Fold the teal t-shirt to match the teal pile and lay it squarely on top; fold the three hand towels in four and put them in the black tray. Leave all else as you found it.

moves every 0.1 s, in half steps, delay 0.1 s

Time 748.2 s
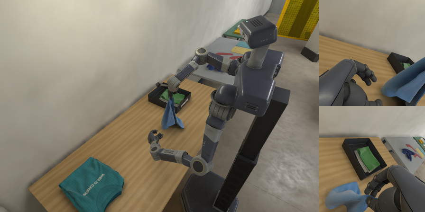C540 R523700513500600500506500600001t512540623i524555625m507557625r490543556l478542551e575629537 L501747466550542575583500444036t515479624i524428625m506428625r490460566l478461560e557699373

hold
hold
hold
hold
hold
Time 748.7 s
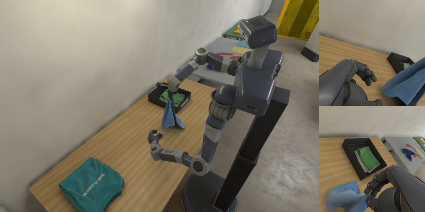C540 R523700513500600500506500600001t512540623i524555625m507557625r490543556l478542551e575629537 L501747466550542575583500444036t515479624i524428625m506428625r490460566l478461560e557699373

hold
hold
hold
hold
hold
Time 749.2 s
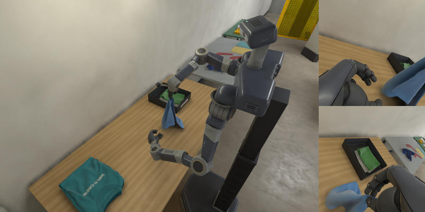C540 R523700513500600500506500600001t512540623i524555625m507557625r490543556l478542551e575629537 L501747466550542575583500444036t515479624i524428625m506428625r490460566l478461560e557699373

hold
hold
hold
hold
L503502520501504496500i500499500
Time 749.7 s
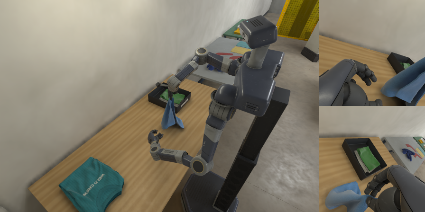C540 R523700513500600500506500600001t512540623i524555625m507557625r490543556l478542551e575629537 L501747466550542575583500444036t515479624i524428625m506428625r490460566l478461560e557699373

L501508538502510494500t500501500i500498500m500499500
L502512547502512491500
L503512550503512490500t500502500i500498500m500498500e444492538
L509514552503514490500e446490545
L515514554503514490500t500502500i500498500m500498500e452492554
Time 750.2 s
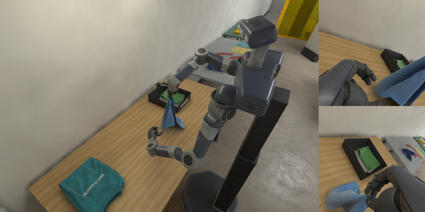C540 R523700513500600500506500600001t512540623i524555625m507557625r490543556l478542551e575629537 L501750477561536570577495436039t515480624i524426625m506426625r490460566l478461560e546698380

L520514553504514488500e455492559
L524516551504514488500t500502500m500498500
L528516549503512492500m500499500
L535514547502508494500
L543514540
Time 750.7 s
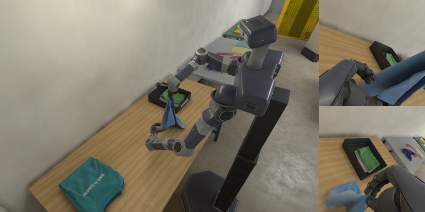C540 R523700513500600500506500600001t512540623i524555625m507557625r490543556l478542551e575629537 L507754491573527563567490426044t515483624i524424625m506424625r490460566l478461560e536696396

L547514533
L544512531
L541512529
L535510527
L529508525
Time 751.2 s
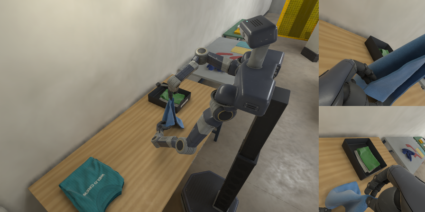C540 R523700513500600500506500600001t512540623i524555625m507557625r490543556l478542551e575629537 L518758499574526562566489426044t515483624i524424625m506424625r490460566l478461560e540699401

L518504513
hold
hold
R504498498
hold
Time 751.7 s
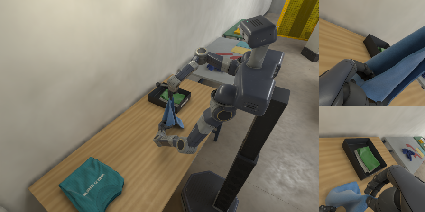C540 R523700513500600500506500600001t512540623i524555625m507557625r490543556l478542551e575629537 L521759502574526562566489426044t515483624i524424625m506424625r490460566l478461560e541700403

hold
hold
hold
hold
hold
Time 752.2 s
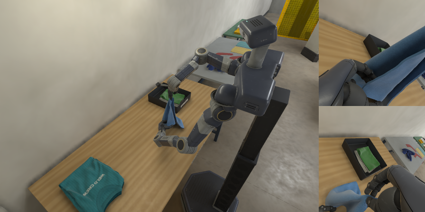C540 R523700513500600500506500600001t512540623i524555625m507557625r490543556l478542551e575629537 L521759502574526562566489426044t515483624i524424625m506424625r490460566l478461560e541700403

hold
hold
hold
hold
hold
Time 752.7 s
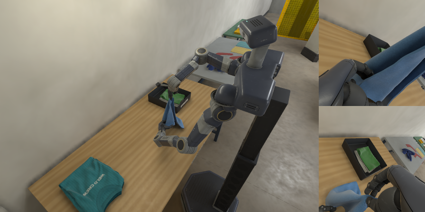C540 R523700513500600500506500600001t512540623i524555625m507557625r490543556l478542551e575629537 L521759502574526562566489426044t515483624i524424625m506424625r490460566l479461560e541700403

hold
hold
hold
hold
hold
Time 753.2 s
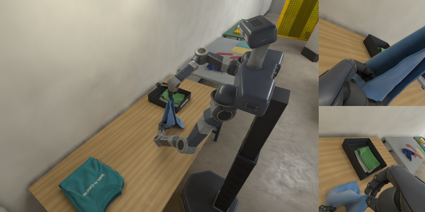C540 R523700513500600500506500600001t512540623i524555625m507557625r490543556l478542551e575629537 L521759502574526562566489426044t515483624i524424625m506424625r490460566l478461560e541700403

hold
hold
hold
hold
hold
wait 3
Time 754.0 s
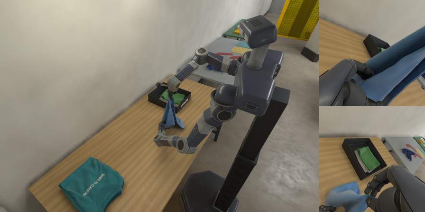C540 R523700513500600500506500600001t512540623i524555625m507557625r490543556l478542551e575629537 L521759502574526562566489426044t515483624i524424625m506424625r490460566l478461560e541700403

hold
L500496497t500497500i500502500m500502500
L496496495t501496500i500501500m500501500r500500499l500500499
L498496496t501491499i499504500m500504500r500500498l500500498
Lt500495500i500505500m500505500r500500499l501500500
Li500505500m500505500r500500501
Lt500498500i500502500m500502500r500500501
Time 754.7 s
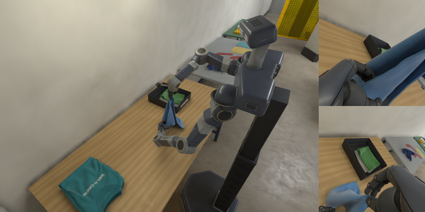C540 R523700513500600500506500600001t512540623i524555625m507557625r490543556l478542551e575629537 L521759502574526562566489426032t515476624i523428625m506428625r490460565l479461559e541700403

Lt501490498i499504499m500504499r500500498l500499498
Lt500498500i500501500m500501500r499500500l500499500
Lt500495499i500504499m500504499r500500499l500500499
Lt499503500i501499500m500500501r500500501l500501501
Lt500495499i500502500m500503500r500500499l500500499
Lt500502501i500501501m500501501r500500501l500500501
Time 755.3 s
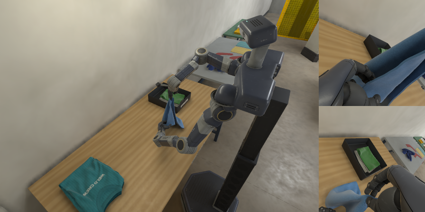C540 R523700513500600500506500600001t512540623i524555625m507557625r490543556l478542551e575629537 L521759502574526562566489426021t516470623i523434625m506433625r490460565l479461559e541700403

Lt500498500i500501500m500502499
Lt500501501i500502500m500503500
Li500501500m500501500
Lt500494498i500504499m500503499r500500498l501500498
Lt500499500i500500501m500501500r500499500l501500500
Lt500494499i500502500m500503500r500500499l500500499
Lt500503502m500500501r500500501l500500501
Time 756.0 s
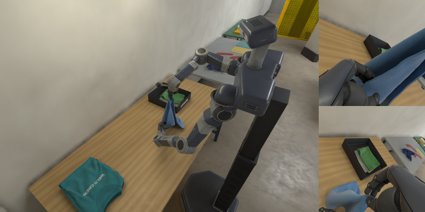C540 R523700513500600500506500600001t512540623i524555625m507557625r490543556l478542551e575629537 L521759502574526562566489426014t515467623i524437625m506437624r490460565l479461559e541700403

Lt500499500i500503499m500501500
Lt500501501i500502500m500501500
Lt500496499i500501500m500502499
Lt501491497i499503499m500505498r500500497l500500498
Lt499500500i500501500m500500501r500500501l501500500
Lt500499500m500500501r499500500l501500500
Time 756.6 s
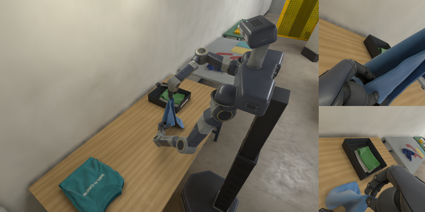C540 R523700513500600500506500600001t512540623i524555625m507557625r490543556l478542551e575629537 L521759502574526562566489426005t516461622i523441624m506442624r490460564l479461558e541700403

Lt500494498i500503499m500502499r500499498l500500499
Lt501486495i499507498m500507497r500500497l500500497
Lr500500497
Lt500506502i500497501m500498501r500500503l500500502
Lt500499500i500501500m500501500r500500502l500500502
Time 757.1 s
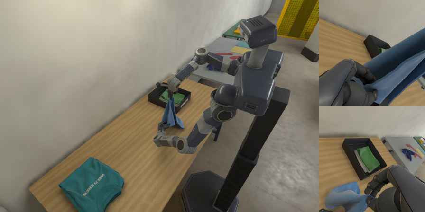C540 R523700513500600500506500600001t512540623i524555625m507557625r490543556l478542551e575629537 L521759502574526562566489426000t516458622i523442624m506444624r490460563l479461556e541700403

Lt501493498i499504499m499504499r500499499l500499499
Lt501488496i499506498m499506498r500500497l501499497
Li499506498r500500497
Lt501489496m500505498r500500497l501499498
Ll500500498
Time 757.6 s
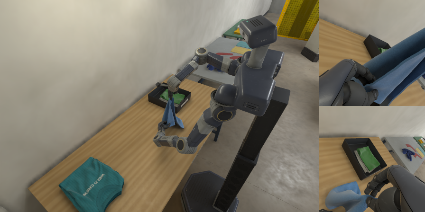C540 R523700513500600500506500600001t512540623i524555625m507557625r490543556l478542551e575629537 L521759502574526562566489426000t516458622i523443624m506445624r490459562l479460556e541700403

Lr500500497l500500498
Ll500500498
Lt501489496r500499497l500499498
Ll500499498
hold
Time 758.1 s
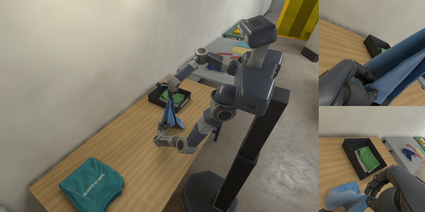C540 R523700513500600500506500600001t512540623i524555625m507557625r490543556l478542551e575629537 L521759502574526562566489426000t516458623i523442625m506445624r490459557l478459552e541700403

Li499507498m500506498r499499499l500499499
hold
Lr500498499
Lt501488495
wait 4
Le508504506
R504498501 L503496500
R510488507500494500500 L500482493495500504500
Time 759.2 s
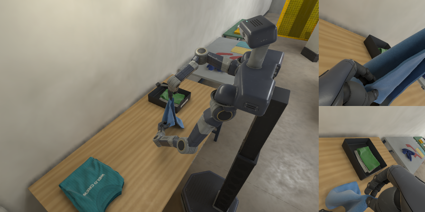C540 R523700513500600500506500600001t512540623i524555625m507557625r490543556l478542551e575629537 L521759502574526562566489426000t516458623i523443625m506445624r490457556l478458551e542700403

R516478515500488500500 L494464485488500509500e513502457
R522472521497484500500 L493450480486500512500e514500448
R523470523497482500500 L494444478485500514500e503492447
R525468524498480499500 L493442477485500514500e490484447
R526468522498478499500 L491438478482500514500m499506497
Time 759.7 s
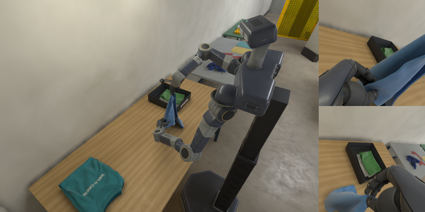C540 R527695517500600499495501600001t512540623i524555625m507557625r490543556l478542551e581625544 L518749498571539559568487427000t516458623i523443625m506445624r490457556l478458551e545700391

R524470521497476500500e545470534 L490434477482500514500
R524470521496476499500 L492432474481500516500
R526470519496476499500 L494428475479500514500
R525470517497474500500 L497426478479500514500e440436460
R525472514498474499500 L497424478477500517500
